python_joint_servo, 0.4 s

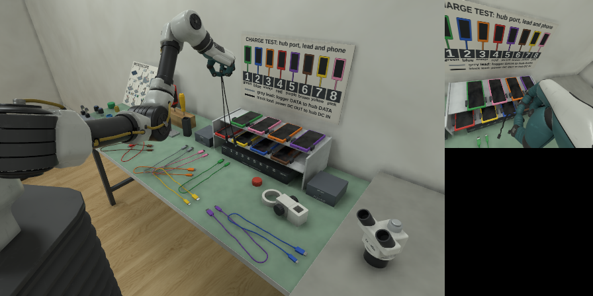R joints 65 11 71 -23 -103 60, 634 -403 1163, 29 8 -95, 27 -96 0, 0, tips 17 38 106, 20 51 108, 7 45 63, -10 43 56, -22 42 51. Torso joints 359. Base. Camera -282 -552 1442, 84 15 -52, 15 -99 -4
arm.servo_j([1.139, 0.190, 1.241, -0.394, -1.793, 1.052])
arm.gripper.move(0.000)
arm.move_thumb(0.017, 0.038, 0.106)
arm.move_index(0.020, 0.051, 0.108)
arm.move_middle(0.007, 0.045, 0.063)
arm.move_ring(-0.010, 0.043, 0.056)
arm.move_little(-0.022, 0.042, 0.051)
torso.move(0.359)
base.move(0.000, 0.000, 0.000)

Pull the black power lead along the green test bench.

arm.servo_j([1.138, 0.193, 1.246, -0.392, -1.796, 1.051])
arm.move_thumb(0.019, 0.049, 0.100)
arm.move_index(0.021, 0.041, 0.101)
arm.move_little(-0.022, 0.042, 0.050)
